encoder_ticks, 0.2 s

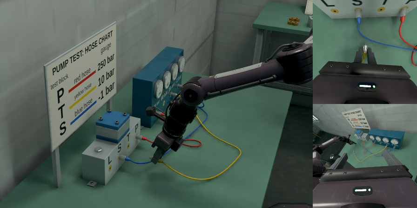R joints 84 62 -24 141 -73 20 -29, 360 -58 514, 44 75 -50, 66 -64 -38, 110. L joints 97 86 -123 79 -42 7 -94, 470 594 68, 38 0 -93, 0 -100 0, 14. Torso joints 758. Base. Camera -76 1661 887, 41 -79 -46, -88 -48 4
3003,2752,1770,3648,1219,2270,1718,110,3154,3027,646,2943,1569,2131,981,14,758,0,0,2048

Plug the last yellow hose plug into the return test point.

3003,2750,1768,3646,1219,2268,1716,110,3147,2986,667,2982,1556,2070,1098,0,758,0,0,2048
